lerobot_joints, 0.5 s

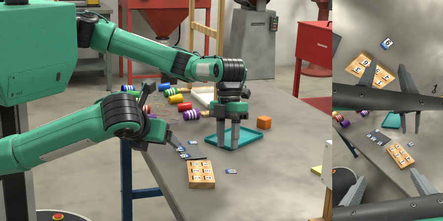R joints 55 18 -30 73 -87 97 -67, 677 -77 170, -19 80 -58, 96 26 4, 88. L joints 67 32 -60 79 71 -88 -65, 724 191 89, 14 -20 -97, 95 -23 19, 42. Torso joints 529. Camera 1308 -873 581, -57 76 -31, 79 61 1
{"right_j1.pos": 55.4, "right_j2.pos": 18.1, "right_j3.pos": -29.6, "right_j4.pos": 72.6, "right_j5.pos": -87.2, "right_j6.pos": 97.2, "right_j7.pos": -66.6, "right_grip.pos": 80, "left_j1.pos": 67.2, "left_j2.pos": 31.9, "left_j3.pos": -60.0, "left_j4.pos": 78.5, "left_j5.pos": 70.7, "left_j6.pos": -88.4, "left_j7.pos": -65.2, "left_grip.pos": 39, "t1.pos": 528.8}

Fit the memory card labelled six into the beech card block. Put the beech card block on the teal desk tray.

{"right_j1.pos": 66.2, "right_j2.pos": 7.8, "right_j3.pos": -41.1, "right_j4.pos": 49.4, "right_j5.pos": -94.9, "right_j6.pos": 100.5, "right_j7.pos": -89.6, "right_grip.pos": 80, "left_j1.pos": 74.2, "left_j2.pos": 27.2, "left_j3.pos": -65.9, "left_j4.pos": 66.9, "left_j5.pos": 71.6, "left_j6.pos": -96.3, "left_j7.pos": -97.4, "left_grip.pos": 39, "t1.pos": 528.7}
